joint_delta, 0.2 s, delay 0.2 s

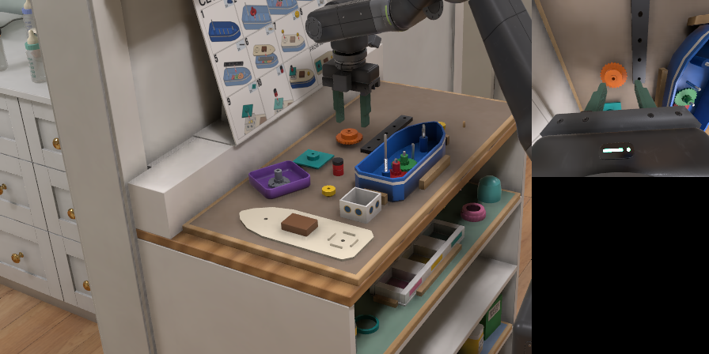R joints 21 46 62 0 73 77, 597 -273 81, -1 1 -100, -99 14 1, 49. Torso joints 366. Base. Camera -49 1303 857, 43 -77 -47, -89 -44 -8

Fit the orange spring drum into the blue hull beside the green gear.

R503521477500498497500 B500500500
